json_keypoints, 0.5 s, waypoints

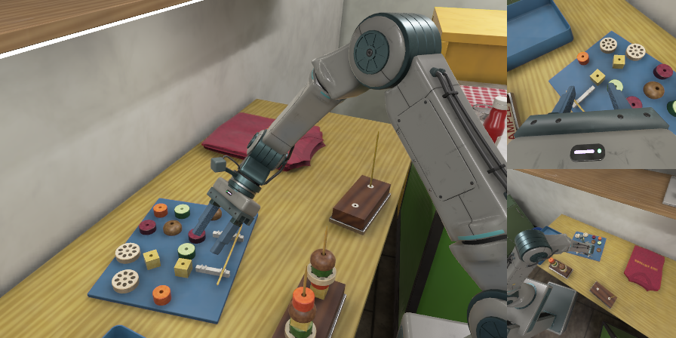R 554 -223 87, 44 55 -71, 77 -64 -1, 62. Base. Camera 312 374 657, 20 -82 -53, -97 -23 0
{"arm": {"points": [501.1, -289.0, 171.5, 522.7, -196.7, 87.2, 586.0, -249.0, 86.2]}, "base": [0.0, 0.0, 0.000]}

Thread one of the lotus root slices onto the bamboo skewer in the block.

{"arm": {"points": [671.5, -225.9, 155.5, 661.2, -131.5, 71.5, 738.5, -159.3, 70.9]}, "base": [-0.3, 0.0, 0.000]}
